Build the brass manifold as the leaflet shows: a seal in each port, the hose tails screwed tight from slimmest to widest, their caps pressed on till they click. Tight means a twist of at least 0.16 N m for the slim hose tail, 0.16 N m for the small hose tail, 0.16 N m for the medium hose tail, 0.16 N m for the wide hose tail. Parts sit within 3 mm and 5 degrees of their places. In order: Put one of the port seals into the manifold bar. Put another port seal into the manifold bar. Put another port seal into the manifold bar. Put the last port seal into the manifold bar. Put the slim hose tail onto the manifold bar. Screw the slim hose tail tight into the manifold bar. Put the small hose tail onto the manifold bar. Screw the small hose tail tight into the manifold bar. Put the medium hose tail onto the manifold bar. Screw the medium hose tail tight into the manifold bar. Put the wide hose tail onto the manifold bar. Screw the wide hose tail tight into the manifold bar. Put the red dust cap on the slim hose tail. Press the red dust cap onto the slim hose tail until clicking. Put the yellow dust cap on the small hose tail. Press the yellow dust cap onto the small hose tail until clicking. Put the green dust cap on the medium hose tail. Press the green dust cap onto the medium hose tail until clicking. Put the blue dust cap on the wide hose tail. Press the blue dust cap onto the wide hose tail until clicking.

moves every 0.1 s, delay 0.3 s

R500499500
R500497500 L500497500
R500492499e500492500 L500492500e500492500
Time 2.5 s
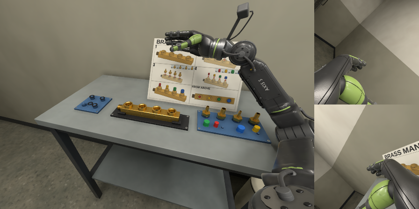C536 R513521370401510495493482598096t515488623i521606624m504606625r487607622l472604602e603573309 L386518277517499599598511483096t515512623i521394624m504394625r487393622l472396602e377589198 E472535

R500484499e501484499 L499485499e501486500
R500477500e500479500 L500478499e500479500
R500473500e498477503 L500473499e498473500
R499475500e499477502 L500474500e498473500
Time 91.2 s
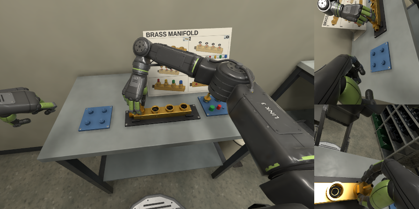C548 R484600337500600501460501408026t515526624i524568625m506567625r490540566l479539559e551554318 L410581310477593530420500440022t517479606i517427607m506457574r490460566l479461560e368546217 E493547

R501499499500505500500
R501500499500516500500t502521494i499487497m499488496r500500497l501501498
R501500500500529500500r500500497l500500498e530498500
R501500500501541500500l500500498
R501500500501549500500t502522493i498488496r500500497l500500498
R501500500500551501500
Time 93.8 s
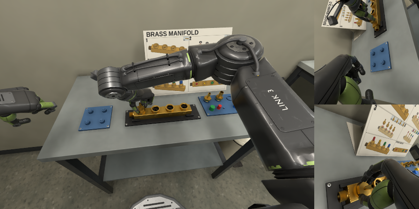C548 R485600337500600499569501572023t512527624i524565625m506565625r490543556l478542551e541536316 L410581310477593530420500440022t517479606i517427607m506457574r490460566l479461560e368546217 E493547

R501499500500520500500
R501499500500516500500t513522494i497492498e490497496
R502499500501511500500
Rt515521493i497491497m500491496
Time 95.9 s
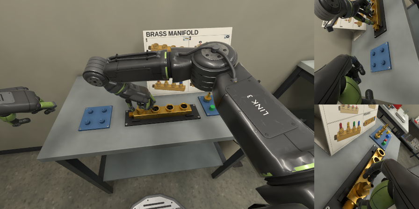C548 R484600337499600500597501526046t514516624i524577625m506577625r490540564l478539558e533540314 L410580310477593530420500440022t517479606i517427607m506457574r490460566l479461560e368546217 E493547

R533472507508486501500e539471500
R545485511511485501500e551478501
R552495513512485501500e557486499
R553497514511486501500e560492496
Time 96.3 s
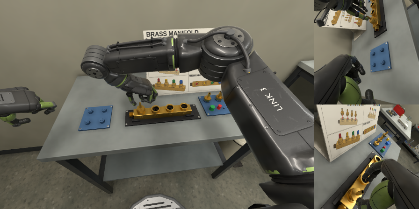C548 R490587338499600504593499538045t515517624i524577625m506577625r490540566l478539559e544528314 L410580310477593530420500440022t517479606i517427607m506457574r490460566l479461560e368546217 E493547

R553498514509485500500e561495491
R553499514507485500500e563498486
R554499515503485499500e563502481
R554499516499485498500e561504476
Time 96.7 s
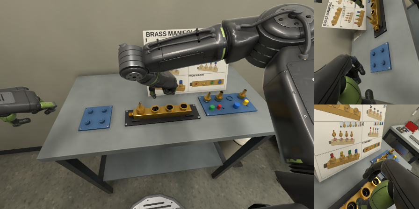C548 R511585345495598520582493557045t515517624i524577625m506577625r490540566l478539559e569523312 L410580310477593530420500440022t517479606i517427607m506457574r490460566l479461560e367546217 E493547

R554499517495485496500
R552500517492486495500
R551501518490486495500
R550502517489486494500
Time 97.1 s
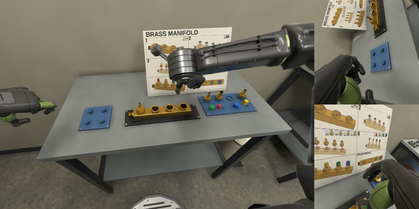C548 R534585352492597521566490574045t515517624i524577625m506577625r490540566l478539559e596525302 L409580310477593530420500440022t517479606i517427607m506457574r490460566l479461560e367546217 E493547

R543509514490487495500e523509482
R532520511493489496500e515511489
R520524507496492497500e509512495
R508522502e503509500
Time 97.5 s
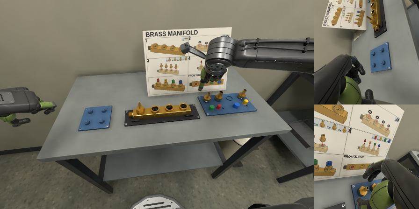C548 R555586359497600504549498587045t515517624i524577625m506577625r490540566l478539559e610530292 L409580310477593530420500440022t517479606i517427607m506457574r490460566l479461560e367546217 E493547

R502513499500499500500
R499505498
hold
hold
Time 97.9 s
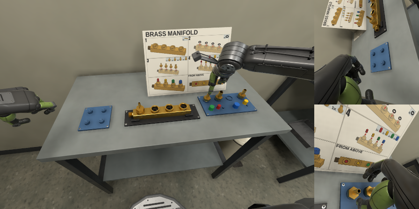C548 R563596361500600498540502592045t515517624i524577625m506577625r490540566l478539559e612534291 L409580310477593530420500440022t517479606i517427607m506457574r490460566l479461560e367546217 E493547

hold
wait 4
R501507499
R501515499501500500500
R501521499
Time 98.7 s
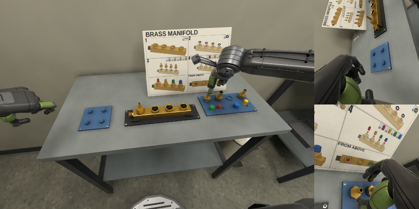C548 R562597361500600499540501592045t515517624i524577625m506577625r490540566l478539559e612534291 L409580310477593530420500440022t517479606i517427607m506457574r490460566l479461560e367546217 E493547

R501522499
R501519499
R501513499
R501506499
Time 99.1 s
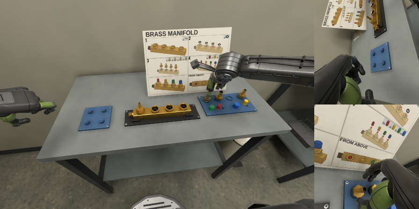C548 R563604361500600499540501592045t515517624i524577625m506577625r490540566l478539559e612538292 L409580310477593530420500440022t517479606i517427607m506457574r490460566l479461560e367546217 E493547

hold
R500499499
hold
Rt500504500i500496500m500496500
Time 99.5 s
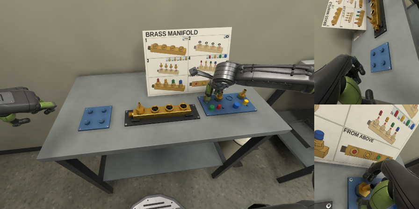C548 R563609361500600499540501592045t515517624i524577625m506577625r490540566l478539559e612539293 L409580310477593530420500440022t517479606i517427607m506457574r490460566l479461560e367546217 E493547

hold
Rt500504500i500496500m500496500
Rt500503500i500496500m500496500
Rt500503500i500496500m500496500
Rt500503500i500496500m500496500
Rt500503500i500496500m500496500
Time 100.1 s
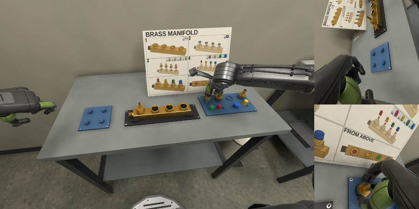C548 R563609361500600499540501592037t515521624i524572625m506573625r490540566l478539559e612539293 L409580310477593530420500440022t517479606i517427607m506457574r490460566l479461560e367546217 E493547

Rt500499500i500496500m500496500
Ri500496500m500496500
Ri500501500m500496500
Rm500495500
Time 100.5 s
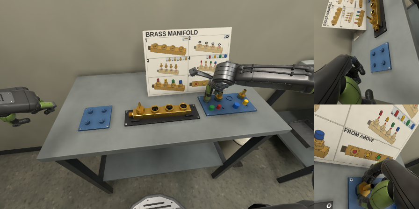C548 R563609361500600499540501592029t515523624i524567625m506568625r490540566l478539559e612539293 L409580310477593530420500440022t517479606i517427607m506457574r490460566l479461560e367546217 E493547

Rt500504500i500499500m500499500
Rt500511498i500494499m500497498r500500498l501500498
Rt501517497i499491498m500494497r500500497
R501498499t501517496i499492498m500493497l501500497
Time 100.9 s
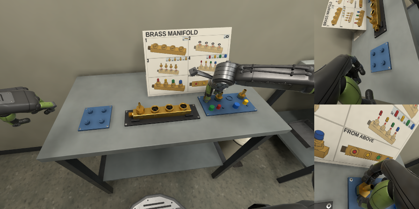C548 R563609361500600499540501592029t515521624i524567625m506564626r490540566l478539559e612539293 L409580310477593530420500440022t517479606i517427607m506457574r490460566l479461560e367546217 E493547

R501491499500498500500t501517496i499491498m499491497r500500497e500494498
R500481499500495500500r500500497l501500498
R499469498501491500500r500500497l500500498
R497462497500488500500r500500497l500500498
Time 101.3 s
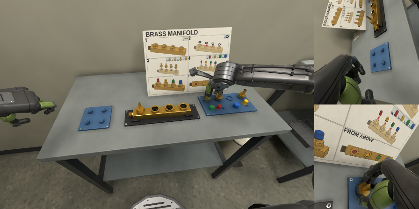C548 R563608361500600499539501592025t515524624i524564625m506564625r490540563l479539556e612538292 L409580310477593530420499440022t517479606i517427607m506457574r490460566l479461560e367546217 E493547

R491466496500485500500
R484476494500483500500m500492497r500501497l500501498
R478486491500482500500e500494498
R475492490500482500500e499495500
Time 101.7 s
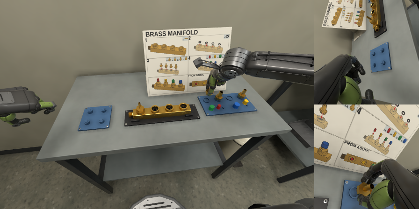C548 R561594361500600500523500597025t515524624i524564625m506564625r490540559l479539554e615534288 L409580310477593530420500440022t517479606i517427607m506457574r490460566l479461560e367546217 E493547

R473496489500481500500r499501499l500501498e497496502
R473497489500481501500
R473497489500482501500
R473498489500482500500r500501499
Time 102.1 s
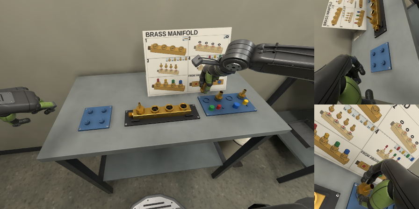C548 R550590357501600500495500600025t515524624i524564625m506564625r490541557l479541552e614533288 L409580310477593530420499440022t517479606i517427607m506457574r490460566l479461560e367546217 E493547

R473499489500482500500
R472499489500481501500
R473499489500481501500
R474499489500482500500e491496508
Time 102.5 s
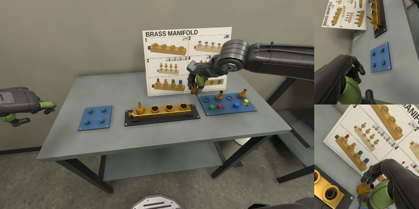C548 R538590353501600500468501595025t515524624i524564625m506564625r490542556l478541551e612532290 L409580310477593530420500440022t517479606i517427607m506457574r490460566l479461560e367546217 E493547

R474499489500482500500e489495509
R473498489500481501500
R473499489499481501500
R474499489500482500500
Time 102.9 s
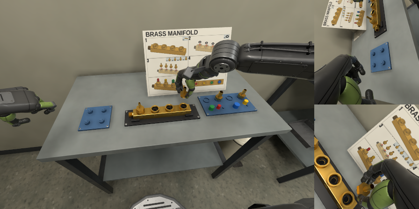C548 R526590348501600500443501582025t515524624i524564625m506564625r490542556l478541551e608531294 L409580310477593530420500440022t517479606i517427607m506457574r490460566l479461560e367546217 E493547

R474499490500482500500
R474500489500482501500
R474500489500482501500
R475500489500482501500e483502512
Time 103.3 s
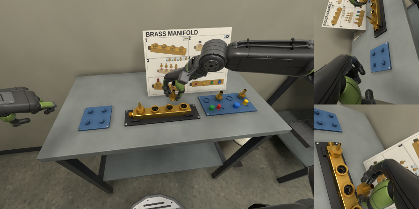C548 R514590344501600500423501564025t515524624i524564625m506564625r490542556l478541551e602531299 L409580310477593530420500440022t517479606i517427607m506457574r490460566l479461560e367546217 E493547

R477500491500483501500e482502512
R481502492500485500500
R487503494500489500500
R493504495500493500500
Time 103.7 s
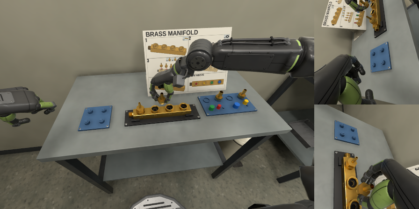C548 R503591340500600500409500541025t515524624i524564625m506564625r490542556l478541551e596533304 L409580310477593530420500440022t517479606i517427607m506457574r490460566l479461560e367546217 E493547

R497502497
R500500499500499501500
hold
hold
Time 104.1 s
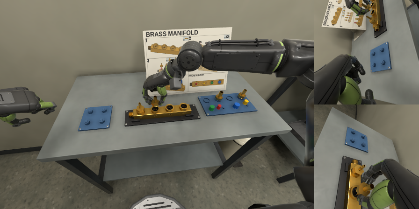C548 R498593338501600500405501530025t515524624i524564625m506564625r490542556l478541551e592535307 L409580310477593530420500440022t517479606i517427607m506457574r490460566l479461560e367546217 E493547

hold
hold
R502499499
hold
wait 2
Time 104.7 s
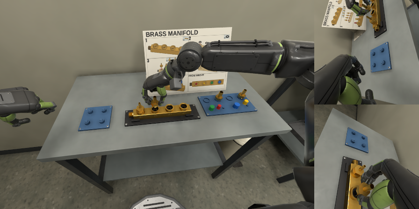C548 R498593339500600500405500530025t515524624i524564625m506564625r490542556l478541551e593535307 L409580310477593530420500440022t517479606i517427607m506457574r490460566l479461560e367546217 E493547

R501505499
R501511500501500500500
R501511500
R501508500
R501506499
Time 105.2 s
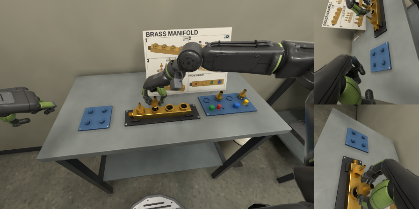C548 R499595339500600500405500530025t515524624i524564625m506564625r490542556l478541551e593536307 L409580310477593530420500440022t517479606i517427607m506457574r490460566l479461560e367546217 E493547

R501505499
Ri498491497r500501500l500501500
hold
hold
